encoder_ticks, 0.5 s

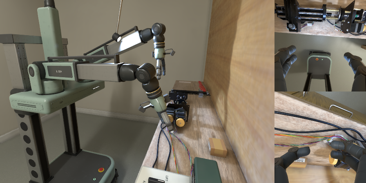R joints 12 93 214 15 -74 -127, 757 -263 914, 36 18 -91, -39 92 3, 40, tips 0 -29 130, 12 28 130, -12 28 130. L joints -14 109 237 -2 -105 105, 671 19 1079, 8 1 -100, 2 -100 -1, 108, tips 0 63 146, 12 -62 147, -12 -62 147. Torso joints 599. Camera 813 -854 1224, -30 92 -27, 95 31 0
2189,3101,214,2222,1204,607,40,0,-29,130,12,28,130,-12,28,130,1885,3288,237,2027,856,3243,108,0,63,146,12,-62,147,-12,-62,147,599

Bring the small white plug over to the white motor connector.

2178,3105,213,2155,1222,890,40,0,-29,130,12,28,130,-12,28,130,1828,3221,180,1963,1089,3324,77,0,51,146,12,-41,142,-12,-41,142,599
